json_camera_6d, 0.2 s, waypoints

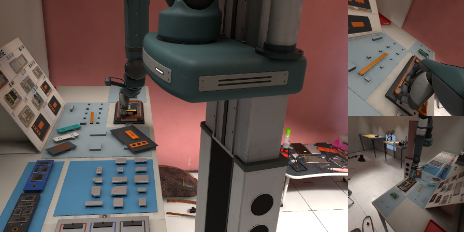R -190 2 1347, -20 94 28, -15 -31 94, 3, tips 18 33 106, 18 59 107, 7 43 68. Base. Camera 527, 3 -93 -38
{"arm": {"position": [-0.190, 0.002, 1.347], "rotation": [-0.969, -0.144, -0.202, -0.148, -0.314, 0.938], "gripper": 0.003, "thumb": [0.018, 0.033, 0.106], "index": [0.018, 0.059, 0.107], "middle": [0.007, 0.043, 0.068]}, "base": [0.000, 0.000, 0.000]}

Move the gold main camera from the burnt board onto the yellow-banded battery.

{"arm": {"position": [-0.190, 0.003, 1.347], "rotation": [-0.969, -0.142, -0.201, -0.149, -0.314, 0.938], "gripper": 0.000, "thumb": [0.018, 0.037, 0.105], "index": [0.018, 0.056, 0.106], "middle": [0.007, 0.043, 0.065]}, "base": [0.000, 0.000, 0.000]}
